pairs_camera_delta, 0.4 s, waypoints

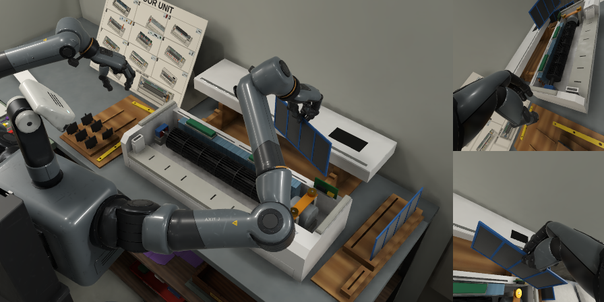R 204 -92 1306, 8 70 71, 86 -41 30, 0, tips 17 38 123, 24 53 125, 6 53 124, -14 43 56. L -340 -205 1525, 2 70 71, -98 14 -12, 35, tips 17 -21 124, 26 -73 125, 6 -73 124, -13 -41 66. Base. Camera 1165, 0 -72 -69

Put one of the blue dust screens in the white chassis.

R: position x=-63 y=+9 z=+55 rotation rx=+0.3 ry=-12.2 rz=-11.0 thumb thumb_x=+3 thumb_y=+19 thumb_z=-7 index index_x=-1 index_y=-11 index_z=-4 middle middle_x=+0 middle_y=-7 middle_z=-4 ring ring_x=+0 ring_y=+0 ring_z=+0 | L: position x=-1 y=+1 z=+0 rotation rx=+0.0 ry=-0.1 rz=+0.3 grip=+1 thumb thumb_x=+1 thumb_y=+0 thumb_z=-1 index index_x=+0 index_y=+0 index_z=+0 middle middle_x=+0 middle_y=-1 middle_z=+0 ring ring_x=+0 ring_y=+0 ring_z=-1 | base forward=+0 left=+0 turn_left=+0.0
